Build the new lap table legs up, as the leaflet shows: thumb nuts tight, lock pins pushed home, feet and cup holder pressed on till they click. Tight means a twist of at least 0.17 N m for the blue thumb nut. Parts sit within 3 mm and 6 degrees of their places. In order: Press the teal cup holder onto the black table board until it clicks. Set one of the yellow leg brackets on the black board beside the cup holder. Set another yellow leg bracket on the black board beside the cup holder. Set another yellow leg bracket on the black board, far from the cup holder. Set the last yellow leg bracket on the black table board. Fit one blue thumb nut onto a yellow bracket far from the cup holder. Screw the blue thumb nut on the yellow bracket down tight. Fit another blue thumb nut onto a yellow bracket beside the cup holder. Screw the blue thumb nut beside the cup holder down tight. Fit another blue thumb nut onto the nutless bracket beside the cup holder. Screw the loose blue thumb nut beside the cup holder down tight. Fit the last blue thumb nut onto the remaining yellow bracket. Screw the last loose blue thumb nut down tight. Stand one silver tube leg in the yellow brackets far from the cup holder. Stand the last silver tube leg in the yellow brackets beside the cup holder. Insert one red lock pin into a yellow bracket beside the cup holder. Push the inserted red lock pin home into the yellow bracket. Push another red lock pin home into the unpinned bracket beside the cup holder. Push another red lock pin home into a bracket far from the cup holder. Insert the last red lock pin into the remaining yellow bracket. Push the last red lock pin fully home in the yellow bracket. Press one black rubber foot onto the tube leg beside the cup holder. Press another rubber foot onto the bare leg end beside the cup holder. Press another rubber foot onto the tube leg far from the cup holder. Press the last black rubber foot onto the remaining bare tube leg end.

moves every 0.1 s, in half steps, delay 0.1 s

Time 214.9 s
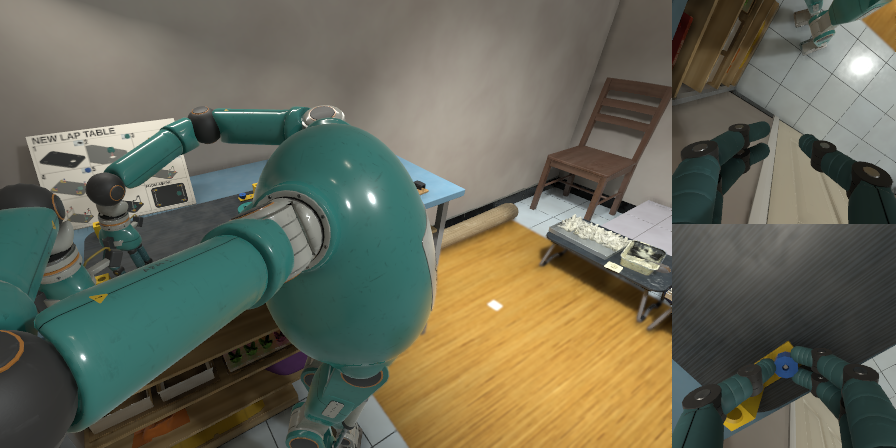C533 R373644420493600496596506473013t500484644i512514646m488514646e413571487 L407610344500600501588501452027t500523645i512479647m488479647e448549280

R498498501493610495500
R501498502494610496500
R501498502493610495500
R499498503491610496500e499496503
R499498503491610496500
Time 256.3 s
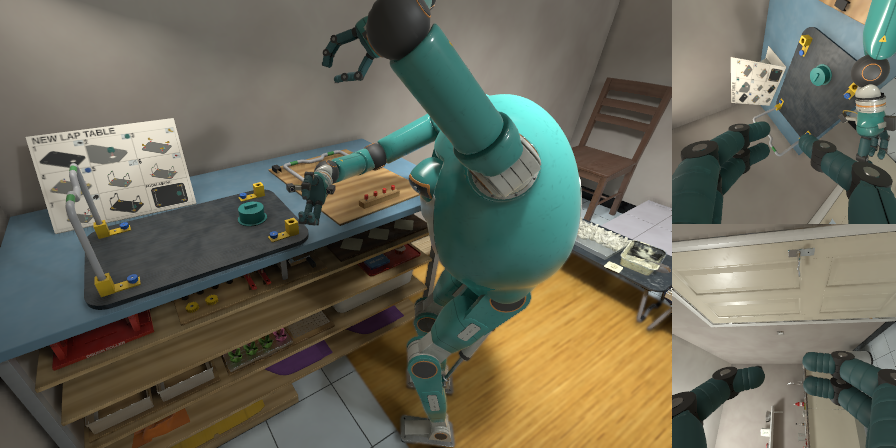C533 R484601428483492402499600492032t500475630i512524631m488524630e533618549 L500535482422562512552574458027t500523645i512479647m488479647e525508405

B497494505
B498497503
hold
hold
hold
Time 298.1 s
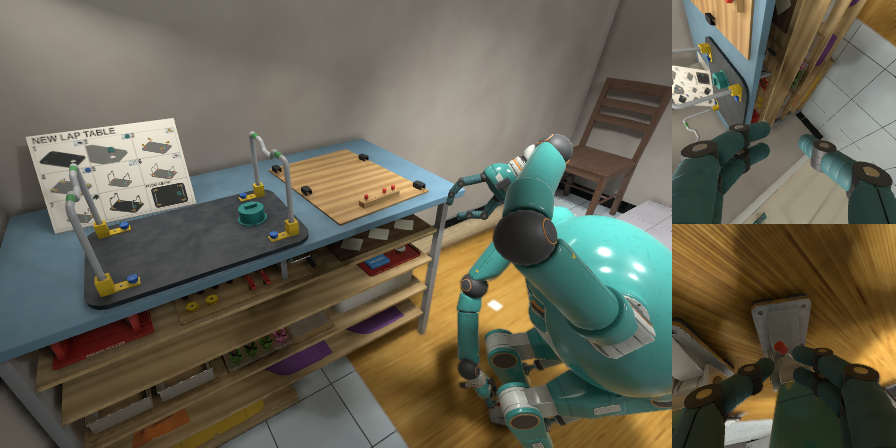C533 R649829453558582504518483597019t500481646i512517647m488517647e623721495 L575609443424565511555572458027t500523645i512479647m488479647e578585375

hold
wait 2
Rt500497501i500503501m500503501
Rt500484504i500516504m500516504
Rt500466504i500536504m500535504
Rt500452500i500544501m500549500
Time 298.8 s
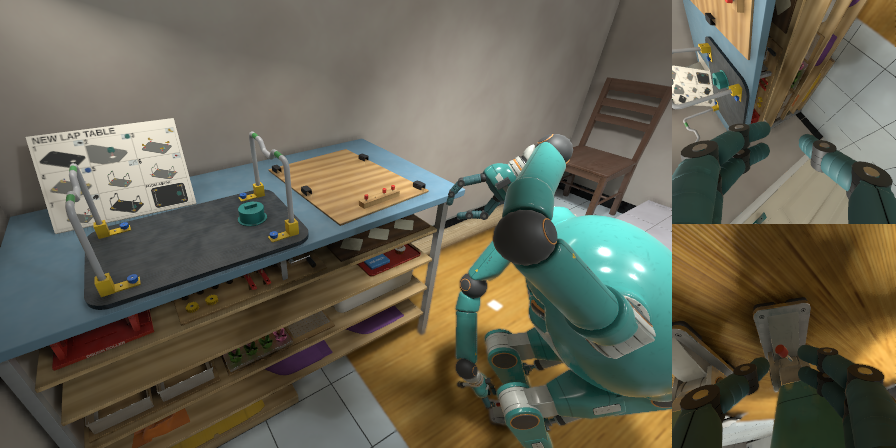C533 R648829453558582504518483597047t500467650i512531651m488531650e622721495 L575609443424565511555572458027t500523645i512479647m488479647e578585375

Rt500460497i500542496m500539497
Rt500476496i500527495m500527495
Rt500487496
hold
hold
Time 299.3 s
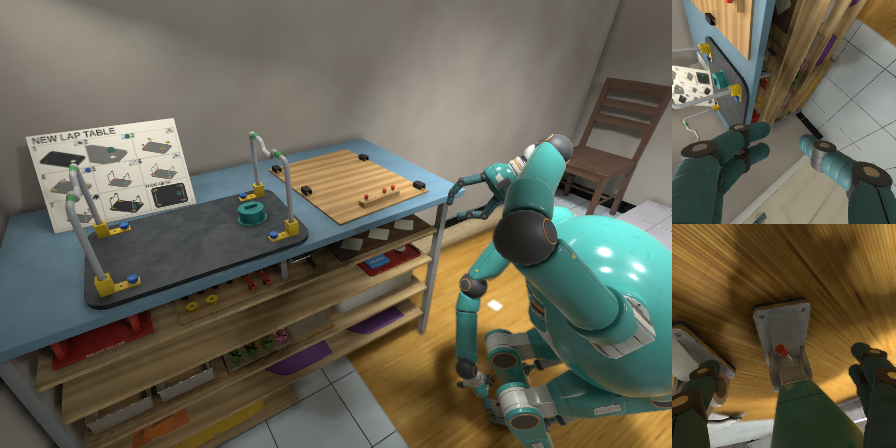C533 R648829453558582504518483597126t500426646i512573647m488573647e622721495 L575609443424565511555572458027t500523645i512479647m488479647e578585375

Rt500507500i500493500m500493500
Rt500512500i500489500m500488500
Rt500512500i500489500
Rt500510499i500490499m500490499
Rt500507499i500490499m500490499
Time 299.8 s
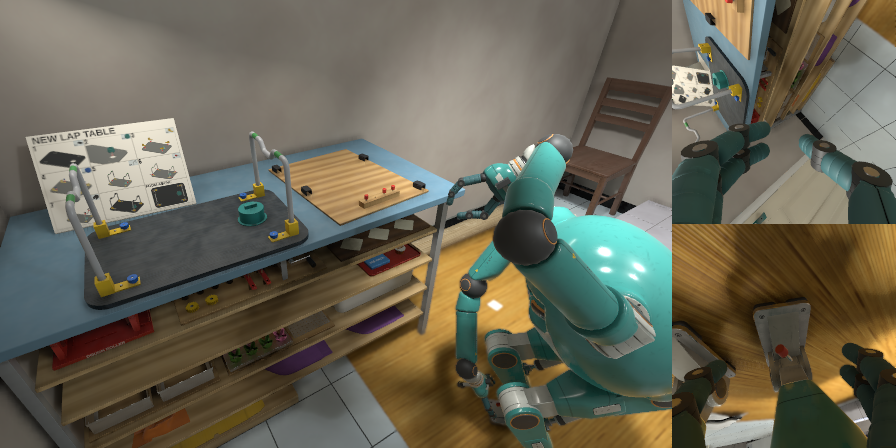C533 R648829453558582504518483597106t500438646i512561647m488561647e622721495 L575609443424565511555572458027t500523645i512479647m488479647e578585375

Rt500506500i500490500m500489500
Rt500505500i500488500m500488500
Rt500506500i500488498m500487497
Rt500508500i500488495m500488494
Rt500508500i500488488m500487487
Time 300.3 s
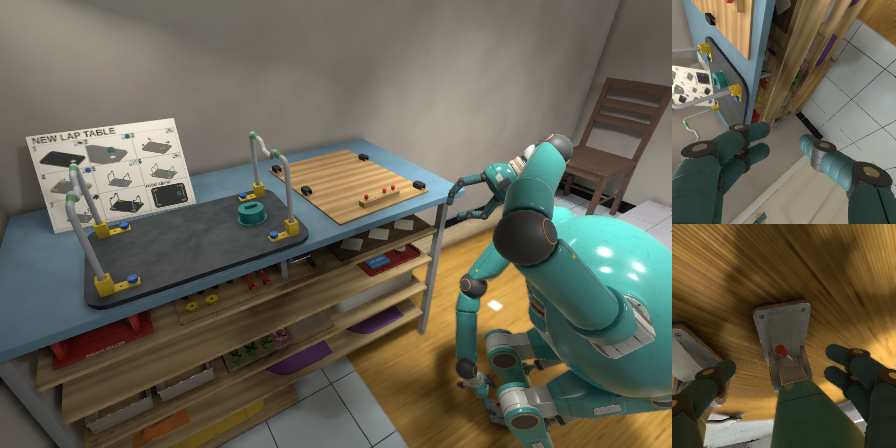C533 R648829453558582504518483597079t500447645i512543645m488542644e622721495 L575609443424565511555572458027t500523645i512479647m488479647e578585375

Rt500509499i500488486m500488487
Rt500509496i500489489m500489490
Rt500509492i500490494m500490495
Rt500510488i500490498m500491498
Rt500512487i500494499m500494499
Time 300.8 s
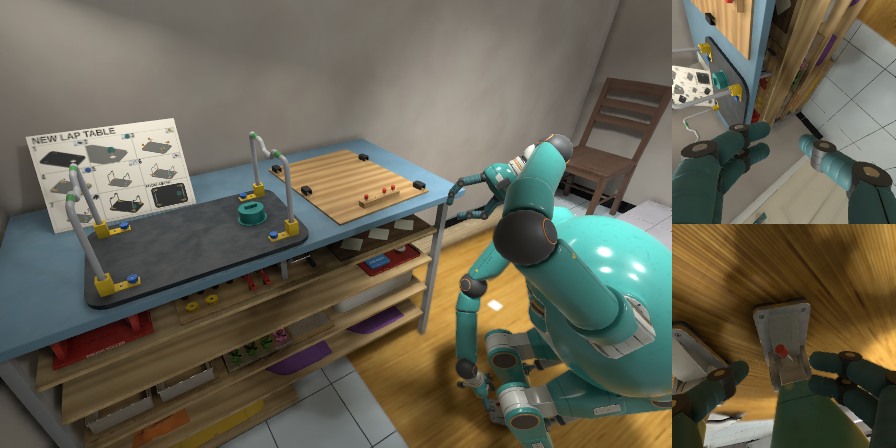C533 R648829453558582504518483597048t500461638i512526631m488526631e622721495 L575609443424565511555572458027t500523645i512479647m488479647e578585375

Rt500510491i500495500m500496500
Rt500508496
Rt500506499
Rt500505500i500499500
Rt500505500
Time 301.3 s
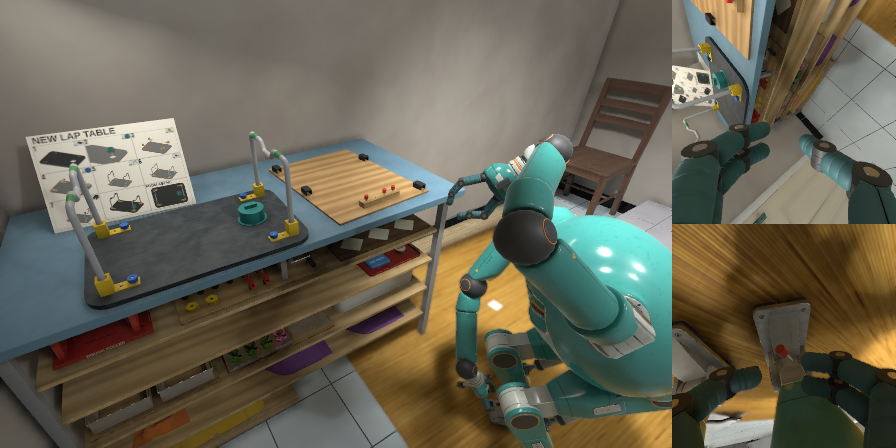C533 R648829453558582504518483597031t500474630i512522631m488522631e622721495 L575609443424565511555572458027t500523645i512479647m488479647e578585375

hold
hold
hold
hold
Re490498498
Re480494492
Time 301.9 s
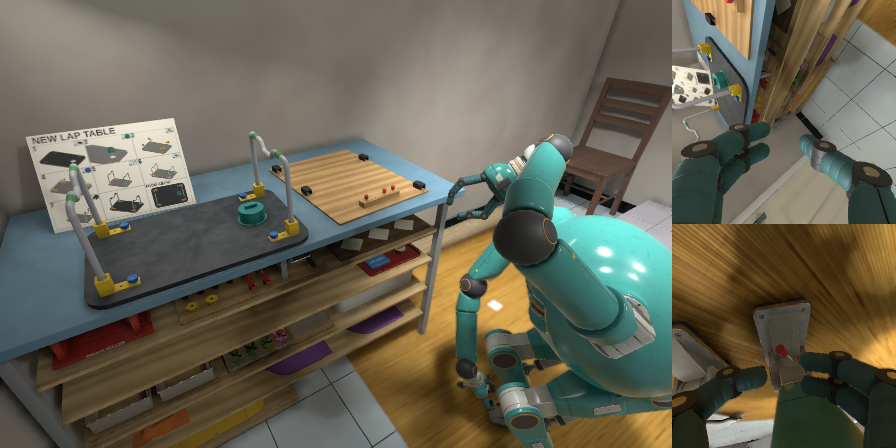C533 R648829453558582504518483597027t500477630i512522631m488522631e622721495 L575609443424565511555572458027t500523645i512479647m488479647e578585375

Re475490486
Re476488483 L500500500
R500500500e477488480
Re479488479
R504502498502498499500e485492478
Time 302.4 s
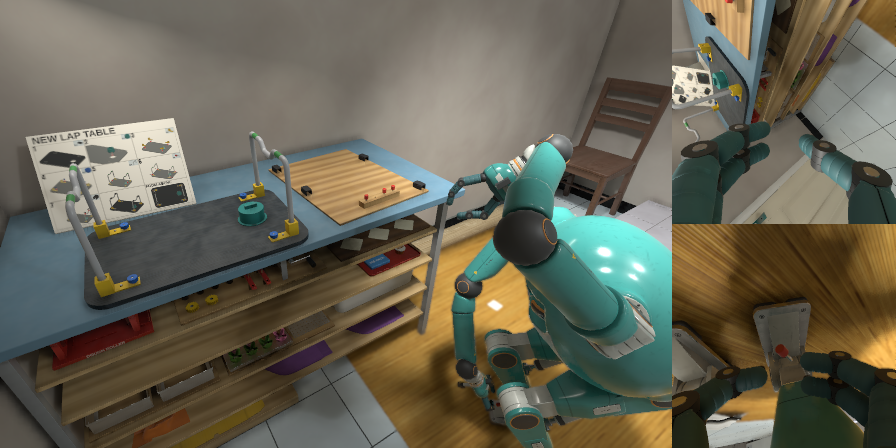C533 R648829453557582504518483597027t500477630i512522631m488522631e615718491 L575609443424565511555572458027t500523645i512479647m488479647e578585375

R516508492506496499500e505502469
R528514488509494500500e525512461
R530516489512494501500
R530518492510496502500
R523520497504498500500
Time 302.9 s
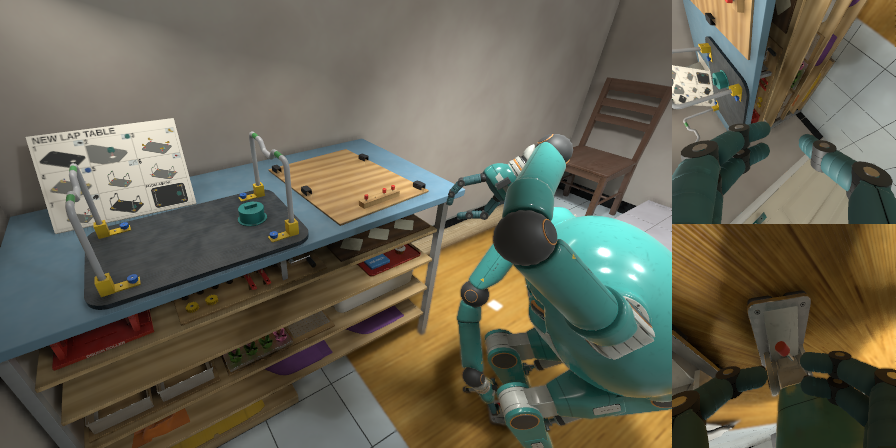C533 R654832451557581512514476596027t500477630i512522631m488522631e619719483 L575609443424565511555572458027t500523645i512479647m488479647e578585376

R517520503
R512516505
R508512503
R505510502
R504508500
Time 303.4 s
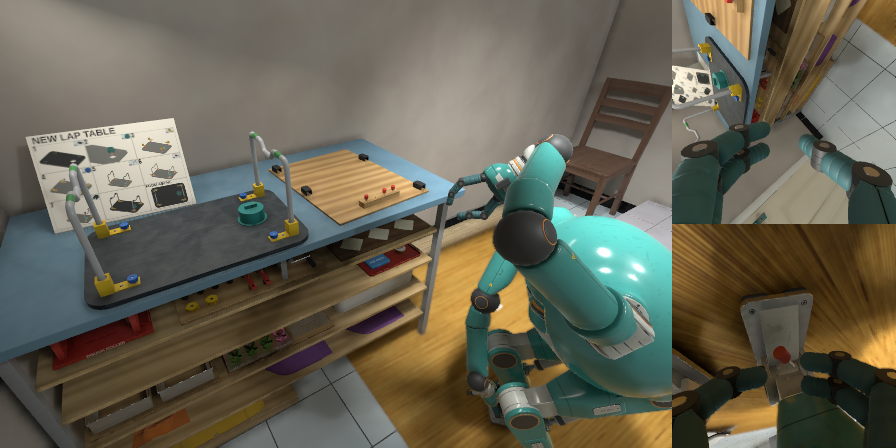C533 R658837452557581513514475596027t500477630i512522631m488522631e628723477 L575609443424565511555572458027t500523645i512479647m488479647e578586376

hold
hold
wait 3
Rt500499504i500496502
Rt500508504i500494503
hold
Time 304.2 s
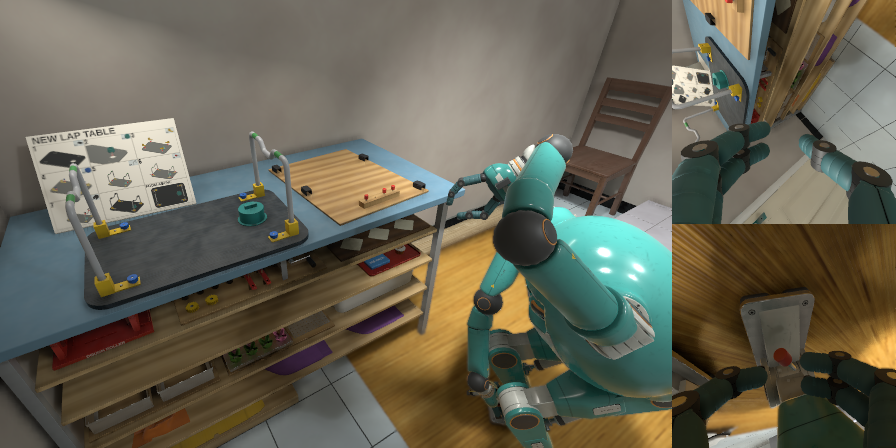C533 R658838452557581513514475596027t500477631i512520632m488522631e629723477 L575609443424565511555572458027t500523645i512479647m488479647e578586376

Rt500510502i500494502
Rt500508501i500494502
Rt500505501i500494502
Rt500502502i500494502
Ri500495502
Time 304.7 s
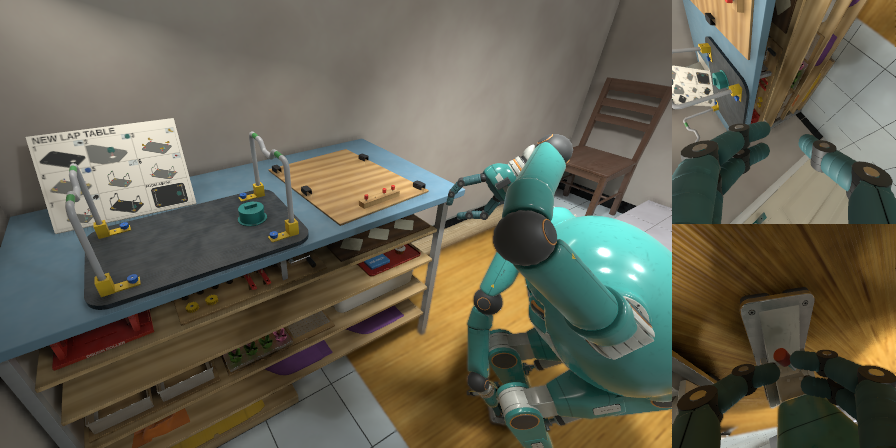C533 R658838452557581513514475596012t500489635i512513635m488522631e629723477 L575609443424565511555572458027t500523645i512479647m488479647e578586376

Ri500497502
Ri500498502
Rt500501499i500496502
Rt500502498i500495502
Rt500497499i500507501
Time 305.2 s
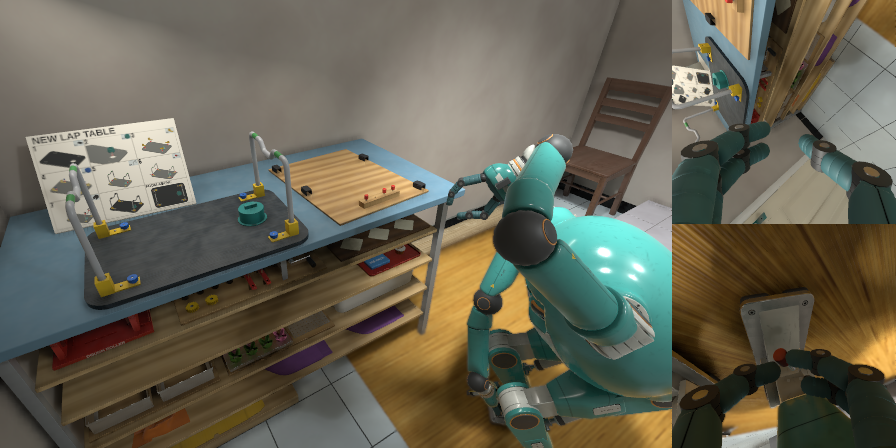C533 R658837452557581513514475596011t500488636i512510640m488522631e629723477 L575609443424565511555572458027t500523645i512479647m488479647e578586376

Rt500496499i500509501
Rt500495499i500513504
Rt500499501i500513504
Rt500501502i500506503
Rt500502502i500503503
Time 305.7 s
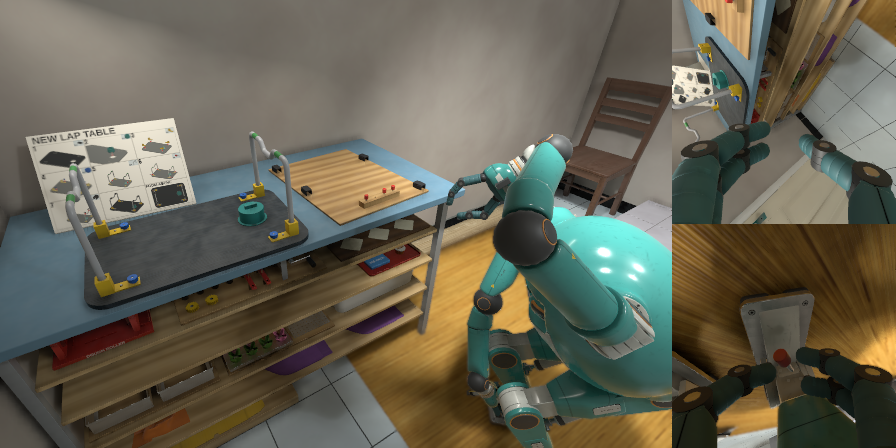C533 R658838452557581513514475596021t500484635i512523644m488522631e629723477 L575609443424565511555572458027t500523645i512479647m488479647e578586376

Ri500500502
Ri500499502
Rt500501500
hold
Rt500499502
Rt500497504
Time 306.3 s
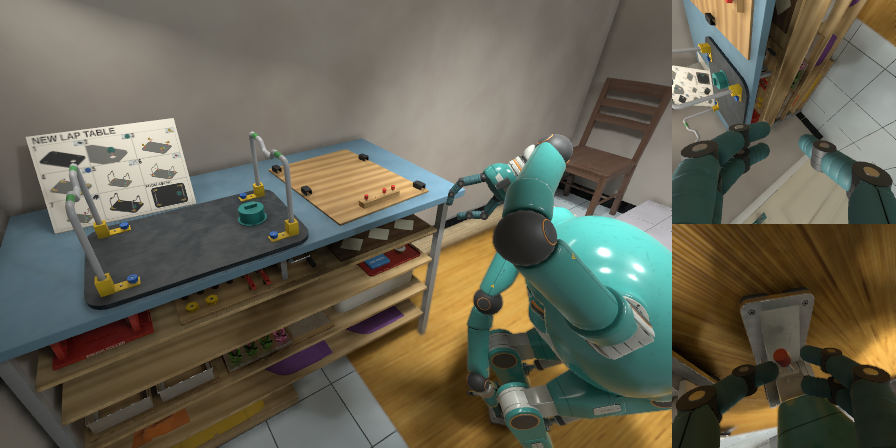C533 R658838452557581513514475596019t500487637i512523647m488522631e629723477 L575609443424565511555572458027t500523645i512479647m488479647e578586376

Rt500496505
Rt500495505
Rt500495504
Rt500494504
Rt500494503
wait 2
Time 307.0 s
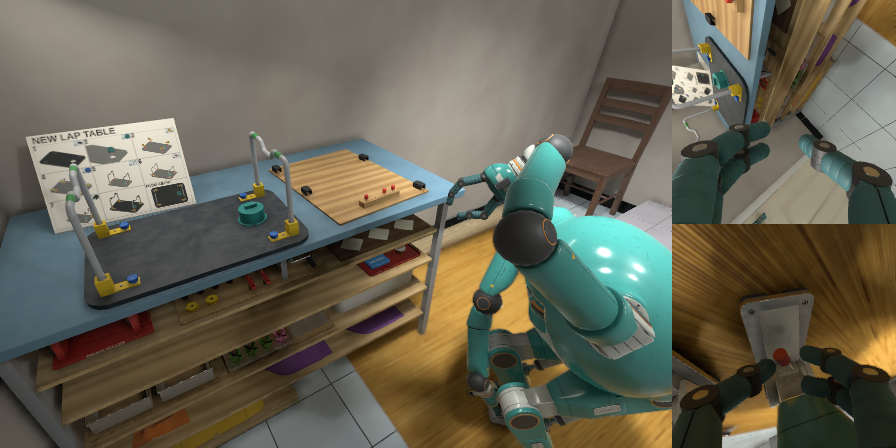C533 R657837452557581513513475596022t500484643i512523647m488522631e629723477 L575609443424565511555572458027t500523645i512479647m488479647e578585376

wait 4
Rt500504502i500493501
hold
Ri500492501
Ri500491499
hold
hold
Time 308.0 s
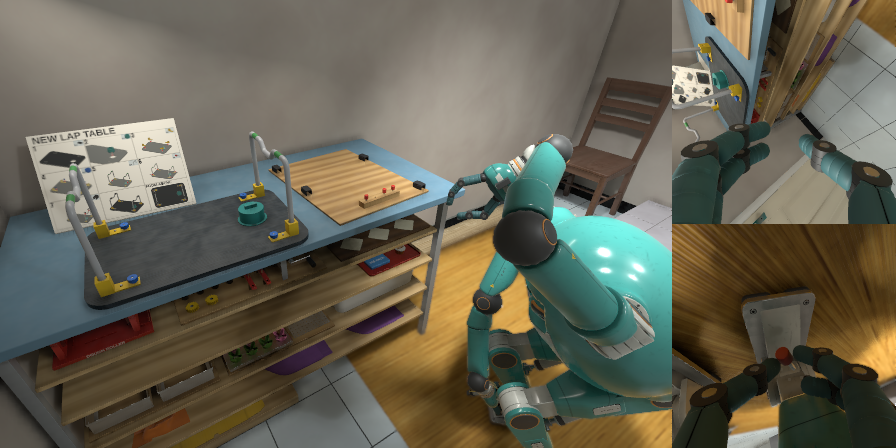C533 R658837452557581513514475596014t500488645i512516648m488522631e629723477 L575609443424565511555572458027t500523645i512479647m488479647e578586376

Ri500494499
hold
hold
R500502500
R500500500
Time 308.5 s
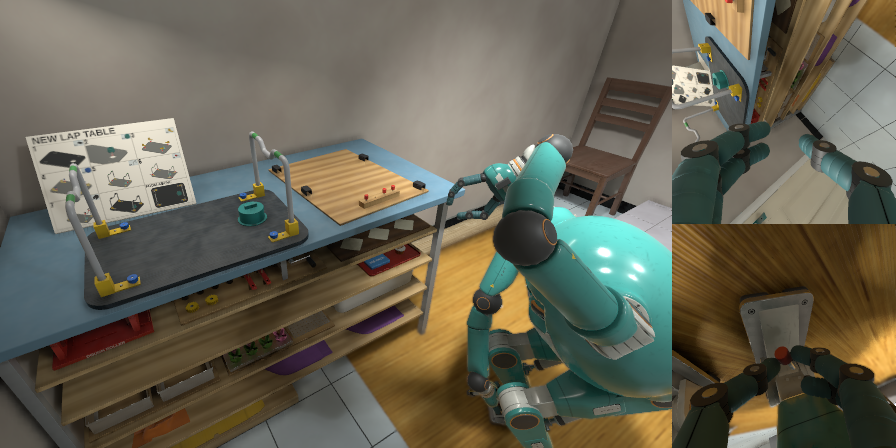C533 R658837452557581513513475596013t500488645i512514648m488522631e629723477 L575609443424565511555572458027t500523645i512479647m488479647e578586376

hold
R500500500
Rt500500501
hold
hold
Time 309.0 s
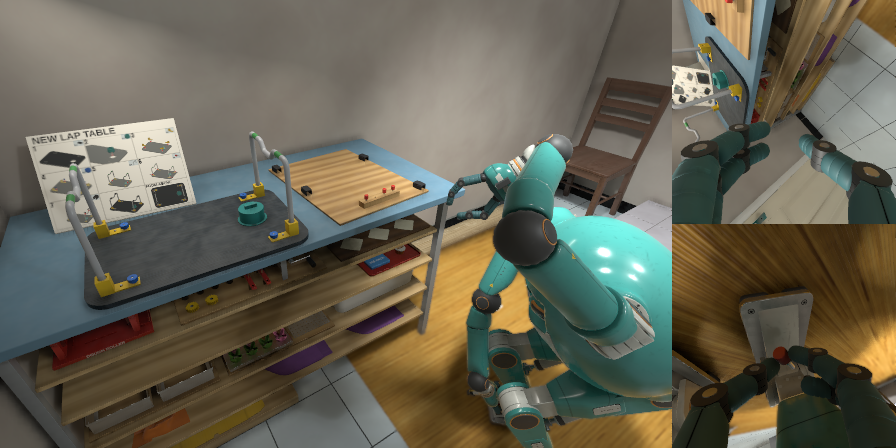C533 R658837452557581513514475596012t500488646i512512648m488522631e628722478 L575609443424565511555572458027t500523645i512479647m488479647e578585376

Ri500495498
R500498500i500493497
R500496500i500491496
R500494500t500500499i500491496
R497492499t500502498
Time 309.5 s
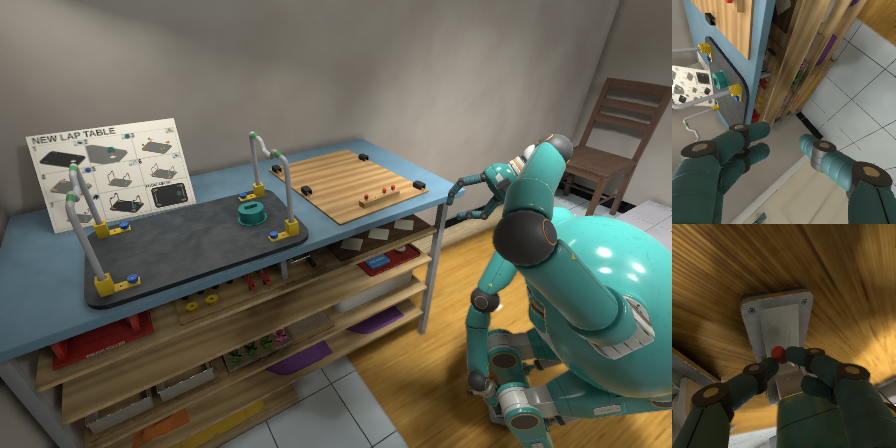C533 R658836452557581513514475596012t500486646i512508646m488522631e627722478 L575609443424565511555572458027t500523645i512479647m488479647e578586376

R493490499t500503497i500497499e490498512
R488488499t500503497i500502502e487496513
R486486498t500501500i500506503e479494512
R480480496t500499502e472490512
R480480496t500498502
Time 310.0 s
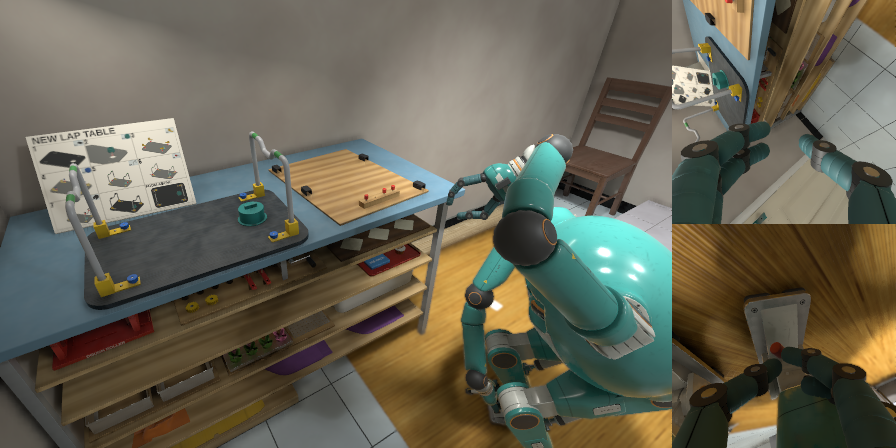C533 R654832451557581513514475596009t500489644i512508646m488522631e621720482 L574609443424565511555572458027t500523645i512479647m488479647e578585376

R487488497
hold
Ri500501500
hold
Rt500484499i500520498m500498500
Rt500481493i500523484
Rt500482486
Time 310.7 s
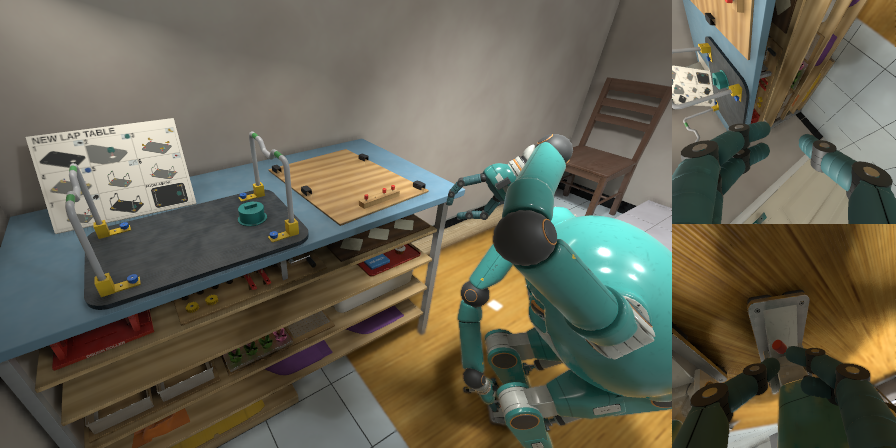C533 R653831451557581513514475596014t500485645i512512646m488522631e620719483 L575609443424565511555572458027t500523645i512479647m488479647e578585375

Rt500490485i500510487
Rt500498490i500498495
Rt500501495i500494499
Rt500502499i500495500
Rt500505500i500495500
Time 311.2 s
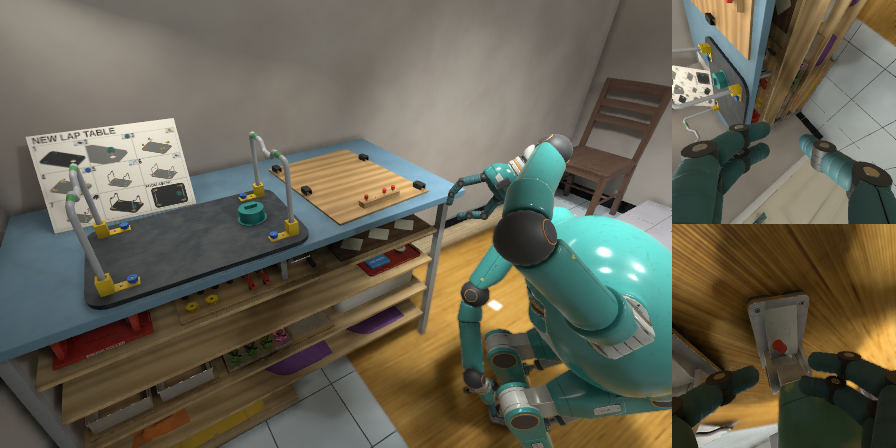C533 R653831451557581513514475596035t500470629i512525631m488520631e620719483 L575609443424565511555572458027t500523645i512479647m488479647e578585375

Rt500508500i500495500
Rt500506499i500499499m500498499
Rt500501500i500499500m500501500
Rt500500499i500498499m500499499
Rt500504498i500494498m500496498
Rt500501500i500500501m500500501
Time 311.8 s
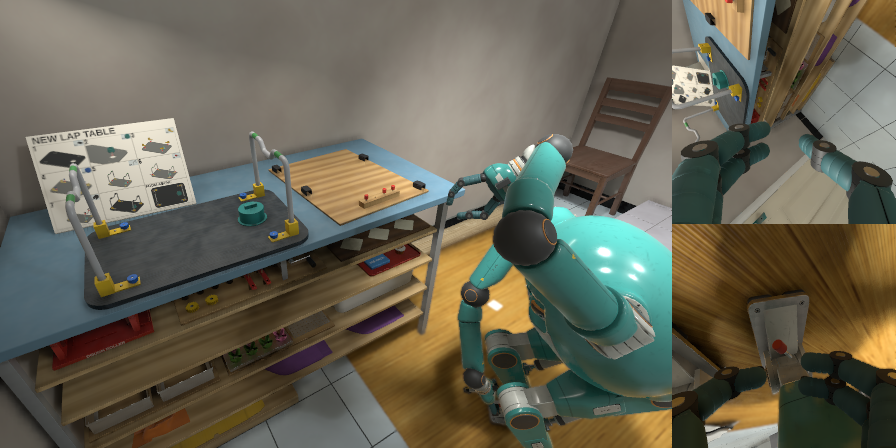C533 R653831451557581513514475596027t500476629i512521630m488519630e620719483 L575609443424565511555572458027t500523645i512479647m488479647e578585375

Rt500504499i500498499m500497499
Rt500500501i500501501m500503501
hold
Ri500501501
Rt500500501
Rt500505505i500494502
Rt500506506i500494502
Rt500507504i500494502
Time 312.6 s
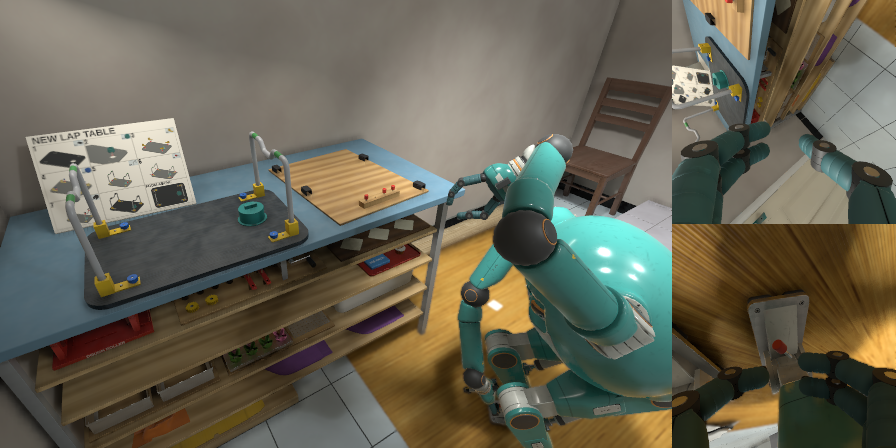C533 R653831451557581513514475596021t500481632i512518631m488520630e620719483 L575609443424565511555572458027t500523645i512479647m488479647e578585375

Rt500507502i500494502
Rt500505502i500494502
Ri500494502
Ri500494502
Rt500500501i500497502
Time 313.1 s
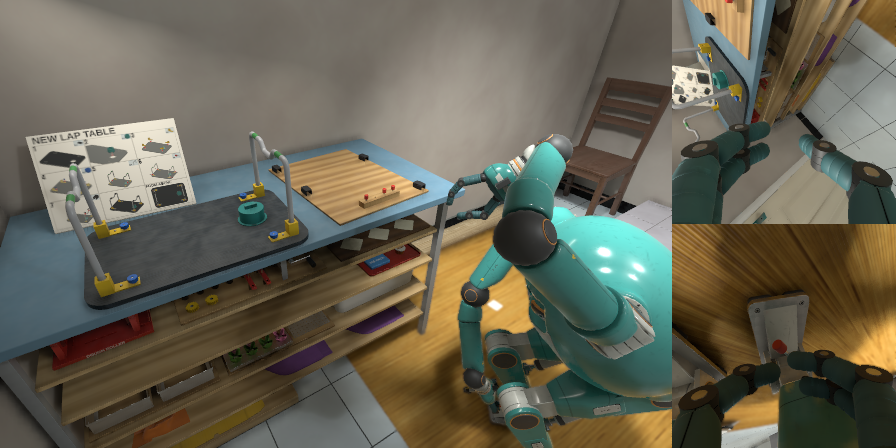C533 R653831451557581513514475596009t500489636i512509635m488520630e620719483 L575609443424565511555572458027t500523645i512479647m488479647e578585375

Ri500499503
Rt500499501i500502503
Ri500502503
Rt500499501i500503503
Ri500503503
Rt500500499i500501501
Rt500500499i500501501e506504508
Re513508513
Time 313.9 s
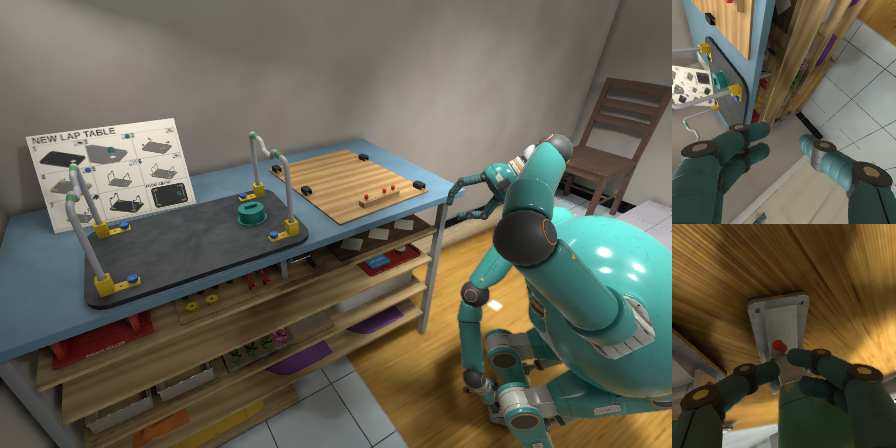C533 R653831451557581513513475596011t500488637i512511641m488520630e620720483 L575609443424565511555572458027t500523645i512479647m488479647e578585375

Rt500501499e517510516
Re518510513
R501504502500502500500i500501501
R506510499496508496500
R512514496495510494500
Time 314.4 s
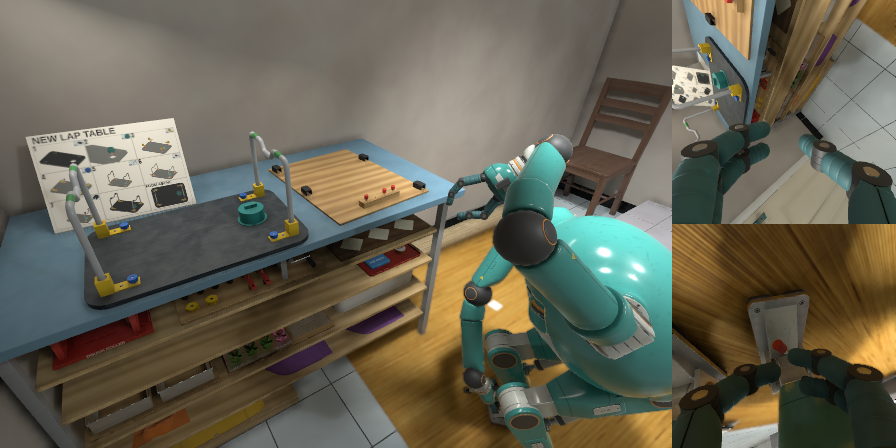C533 R653831451557581513514475596010t500489636i512512641m488520630e624722486 L575609443424565511555572458027t500523645i512479647m488479647e578585375

R513516500498506496500
R512514501i500501501
R513514503
R509512500
R507508501
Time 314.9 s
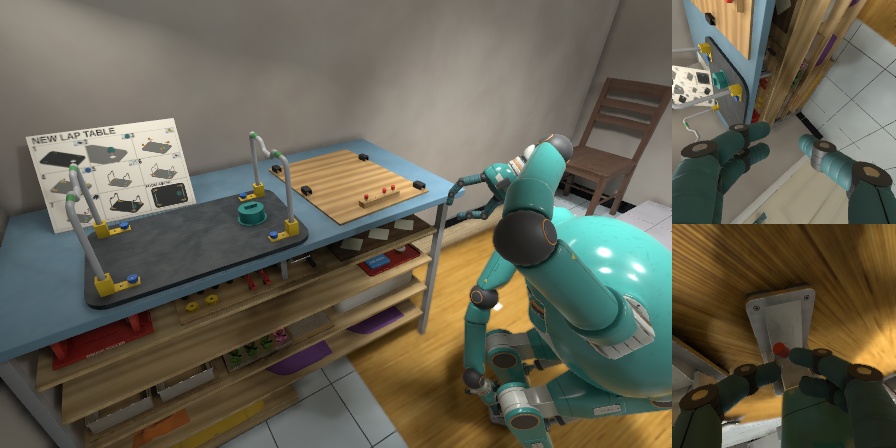C533 R656835451560579508518476596011t500489636i512513643m488520630e629724483 L575609443424565511555572458027t500523645i512479647m488479647e578585375

R504506500i500501501
R503504501
R503502501e510504502
R501502502
Ri500501501
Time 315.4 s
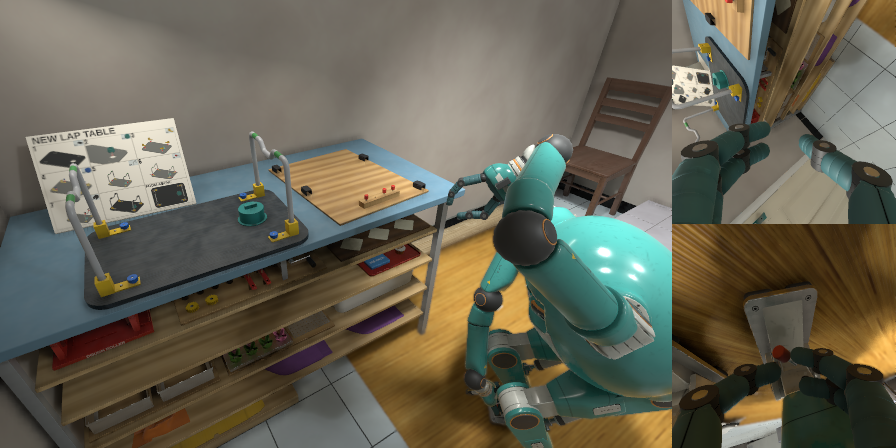C533 R657836451560579508518476595012t500489636i512514644m488520630e632724481 L575609443424565511555572458027t500523645i512479647m488479647e578585376

hold
hold
Rt500499500i500501501
hold
hold
Ri500501501
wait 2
Ri500501501
Rt500499501
hold
Rt500499501
Rt500499501
hold
Rt500495503
Rt500495503
Rt500495502
Rt500496502
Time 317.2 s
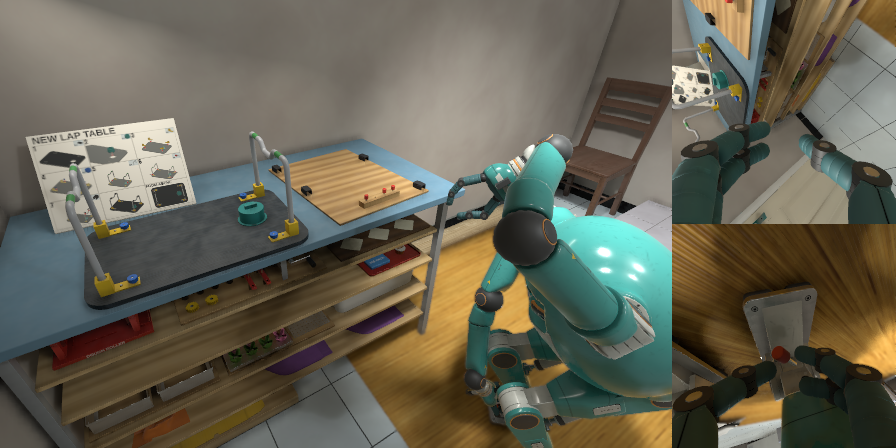C533 R657836451560579508518476595024t500478643i512518647m488520630e632724481 L575609443424565511555572458027t500523645i512479647m488479647e578585376

Rt500497502
hold
Rt500498502
Rt500497502
hold
Rt500497502
Rt500497502
Rt500497501
Rt500497501
Rt500501501i500498500
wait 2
Rt500502501i500498500
hold
Ri500498500
Rt500502500
Rt500502500i500498500
hold
Rt500502500i500498500
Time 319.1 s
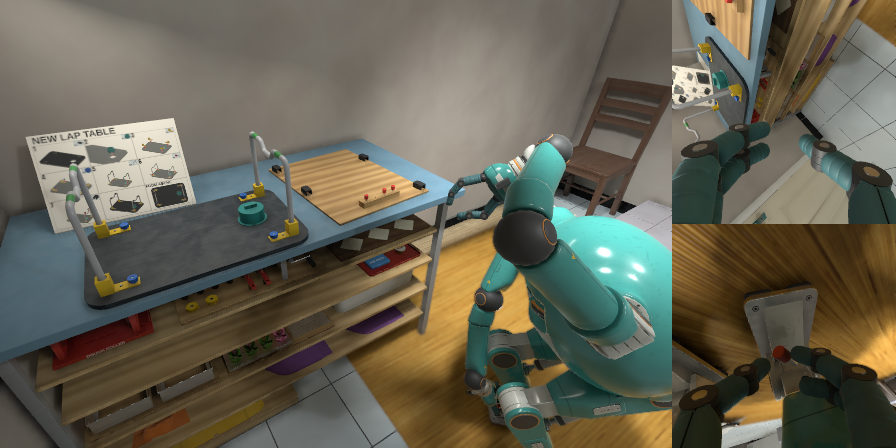C533 R657836451560579508518477596020t500480646i512513647m488520630e632724481 L575609443424565511555572458027t500523645i512479647m488479647e578585376

hold
Rt500502500i500498500
hold
Rt500502500i500498500
hold
Rt500502500i500498500
Ri500498500
Rt500502500i500498500
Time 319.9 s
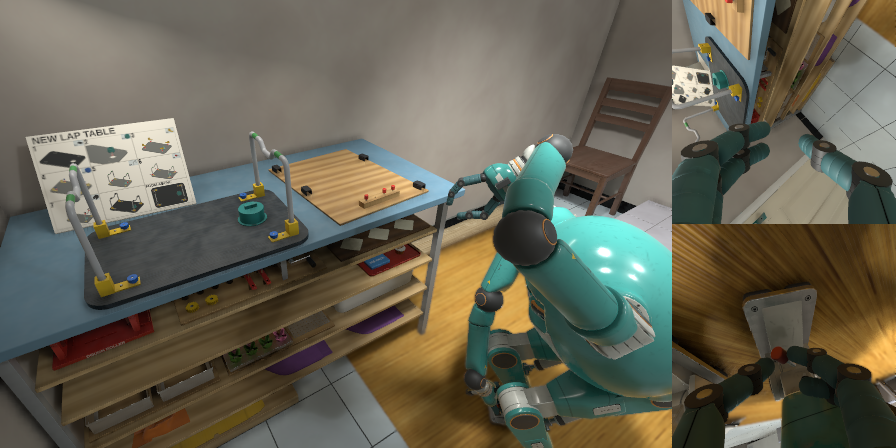C533 R657837451560579508518476595015t500483646i512510647m488520630e632724481 L575609443424565511555572458027t500523645i512479647m488479647e578585376

Rt500502500i500498500
Rt500502500
Rt500503500
Ri500497499
hold
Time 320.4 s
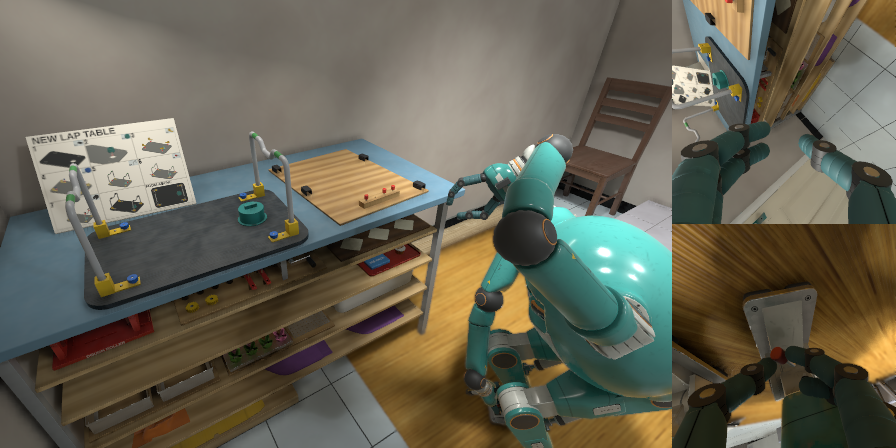C533 R657836451560579508518476595013t500485646i512509647m488520630e632724481 L575609443424565511555572458027t500523645i512479647m488479647e578585376

Rt500503500i500496498
hold
hold
Rt500504499
Rt500506498i500497499
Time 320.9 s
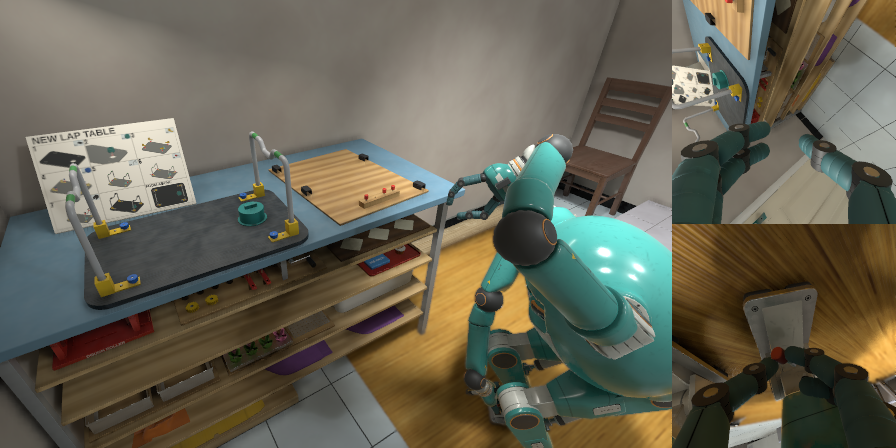C533 R657836451560579508518476596011t500486647i512509647m488520630e632724481 L575609443424565511555572458027t500523645i512479647m488479647e578585376

R498500501
R500500500
Rt500500499i500499500
Rt500498500
hold
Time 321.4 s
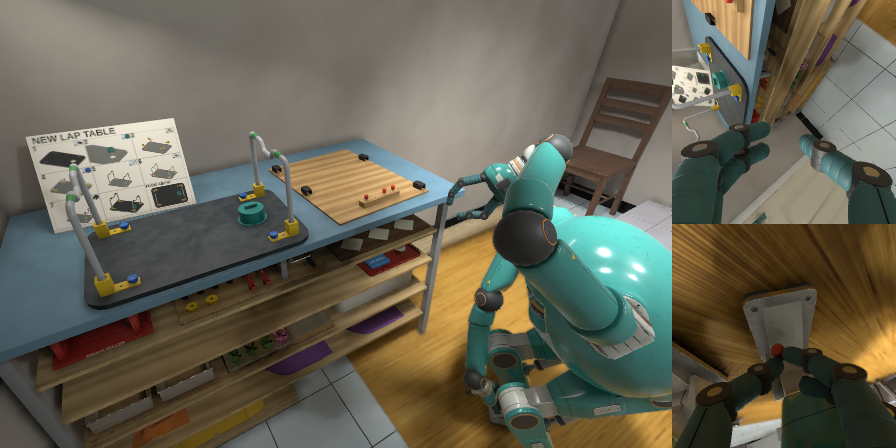C533 R657836451560579508518476595006t500491645i512507646m488520630e632724481 L575609443424565511555572458027t500523645i512479647m488479647e578585376

hold
hold
hold
hold
hold
hold
